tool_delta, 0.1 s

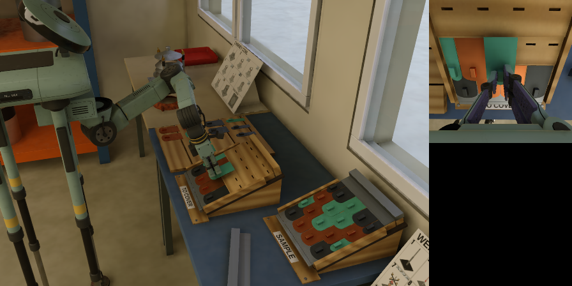R -7 849 1262, 33 94 10, 29 0 -96, 11. Base. Camera 942, 0 50 86, 100 0 0

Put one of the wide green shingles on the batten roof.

R500500503500500500489
